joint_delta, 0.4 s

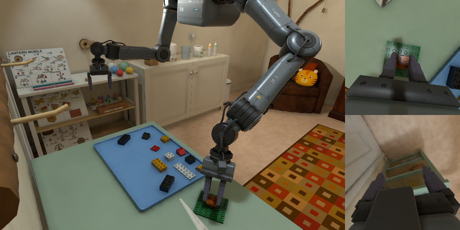R joints 10 -1 1 92 8 -99 82, 496 -247 942, 5 5 -100, -100 2 -5, 94. L joints -23 56 -7 83 -28 -32 -84, 325 593 824, 29 25 -92, 65 -76 0, 32. Torso joints 594. Base. Camera 670 964 1357, -42 -79 -45, -89 45 2

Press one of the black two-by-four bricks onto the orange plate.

L490508511518490494514512 B500500500
